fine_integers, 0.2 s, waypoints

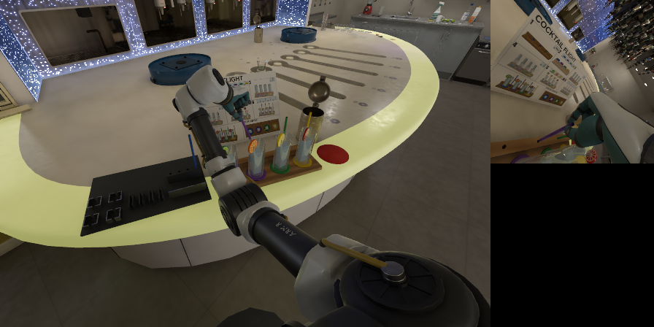R 593 -408 240, -8 -39 -92, 69 -69 23, 0, tips 15 39 124, 16 57 125, 7 46 63, -10 42 56, -22 41 51. Base. Head -35 41. Camera 66 -53 595, 60 -43 -67, -58 -81 0
59298,-40800,24022,25936,10112,-3070,0,1509,3884,12380,1593,5709,12523,680,4550,6277,-986,4218,5607,-2170,4135,5122,0,0,0,-6194,7222

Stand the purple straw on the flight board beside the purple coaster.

58436,-42142,23036,25859,9696,-3295,52,1598,4593,12204,1700,4985,12292,678,4547,6260,-997,4240,5573,-2118,4088,5175,-5,7,0,-6174,7217
